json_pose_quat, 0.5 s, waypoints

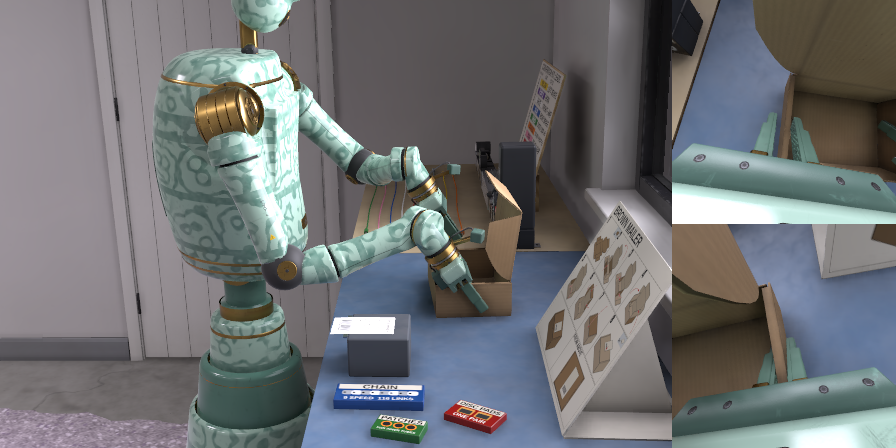R 537 -154 27, 57 5 -82, 9 -100 0, 9. L 488 82 102, 55 1 -83, 1 -100 0, 21. Base. Camera 481 -1861 702, -13 95 -28, 99 13 -4
{"right": {"position": [0.537, -0.154, 0.027], "rotation": [0.013, -0.953, -0.044, -0.300], "gripper": 0.009}, "left": {"position": [0.488, 0.082, 0.102], "rotation": [0.003, -0.958, -0.006, -0.288], "gripper": 0.021}, "base": [0.000, 0.000, 0.000]}

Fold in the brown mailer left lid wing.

{"right": {"position": [0.544, -0.217, 0.022], "rotation": [0.010, -0.952, -0.046, -0.303], "gripper": 0.000}, "left": {"position": [0.576, 0.100, 0.168], "rotation": [-0.089, -0.898, 0.240, -0.358], "gripper": 0.008}, "base": [0.000, 0.000, -0.001]}
